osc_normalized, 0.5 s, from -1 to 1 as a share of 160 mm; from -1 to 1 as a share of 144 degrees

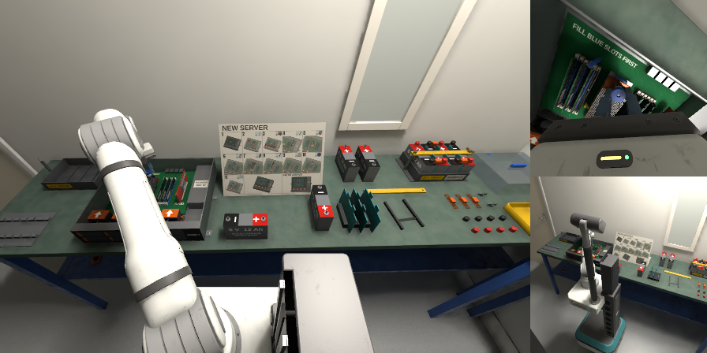R 426 -598 77, 0 0 -100, -79 -62 0, 23. Base. Head -90 46. Camera -76 70 737, 0 -70 -72, -100 0 0

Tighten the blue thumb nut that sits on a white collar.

[0.003, 0.003, -0.001, 0.002, 0.000, -0.441, 0.63, 0.000, 0.000, 0.000, 0.000, 0.000]
